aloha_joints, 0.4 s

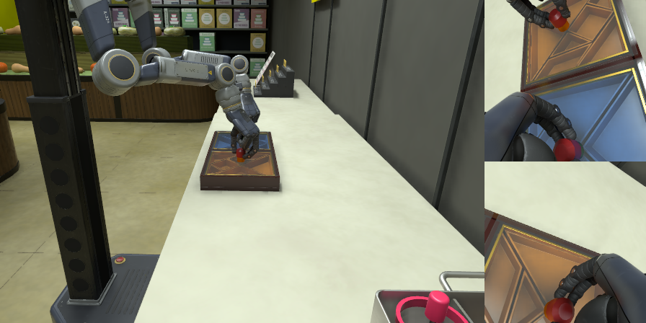R joints 23 25 -67 69 3 -69 61, 475 -88 80, -24 8 -97, 92 -30 -25, 23, tips 15 28 124, 24 66 125, 6 65 125, -10 42 56, -22 42 51. L joints -7 19 8 64 18 -74 -69, 471 140 80, -10 24 -97, -40 88 26, 22, tips 16 -28 125, 24 -63 124, 5 -66 125, -10 -43 56, -22 -42 51. Torso joints 795. Base. Camera 502 -1108 445, -2 93 -36, 100 3 1
[-0.128, 0.334, 0.137, 1.123, 0.315, -1.296, -1.212, 0.22, 0.016, -0.028, 0.125, 0.024, -0.063, 0.124, 0.005, -0.066, 0.125, -0.010, -0.043, 0.056, -0.022, -0.042, 0.051, 0.403, 0.433, -1.163, 1.213, 0.058, -1.198, 1.069, 0.24, 0.015, 0.028, 0.124, 0.024, 0.066, 0.125, 0.006, 0.065, 0.125, -0.010, 0.042, 0.056, -0.022, 0.042, 0.051, 0.795, 0.000, 0.000, 0.000]

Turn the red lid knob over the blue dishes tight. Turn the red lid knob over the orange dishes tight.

[-0.046, 0.515, -0.029, 0.874, 0.362, -1.550, -2.029, 0.07, 0.015, -0.057, 0.114, 0.022, -0.054, 0.122, 0.005, -0.052, 0.119, -0.010, -0.043, 0.056, -0.022, -0.042, 0.051, 0.067, 0.505, -0.898, 1.034, 0.032, -1.523, 1.971, 0.08, 0.018, 0.054, 0.114, 0.022, 0.051, 0.121, 0.006, 0.053, 0.120, -0.010, 0.043, 0.056, -0.021, 0.041, 0.051, 0.795, 0.000, 0.000, 0.000]
